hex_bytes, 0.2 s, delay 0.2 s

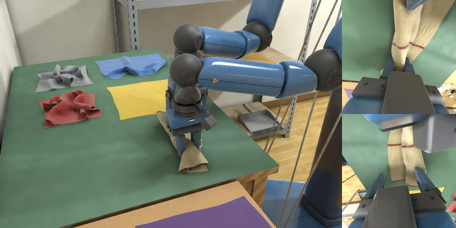R 37 462 783, -1 100 0, -94 -1 -34, 84. L 38 494 657, 4 100 1, 94 -4 35, 28. Base. Camera 1312, -1 50 86, 100 2 0

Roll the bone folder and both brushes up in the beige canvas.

80E84887080B7FB7FF1A7800800800800800800C4C800800800
